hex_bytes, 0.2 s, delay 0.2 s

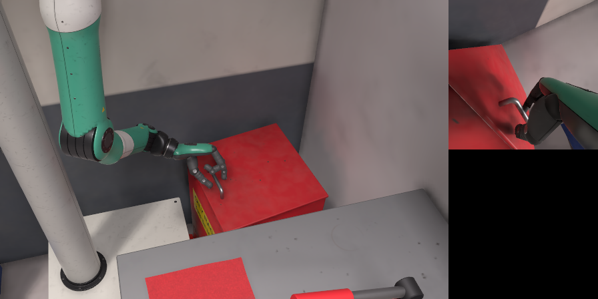R -28 1161 961, 48 76 -44, 87 -34 35, 17, tips 22 32 153, 23 84 155, 9 54 93. Camera 1765, 0 73 68, 100 0 0

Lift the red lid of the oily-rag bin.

800800800800800800EB67FE84B8018027C9800800800800
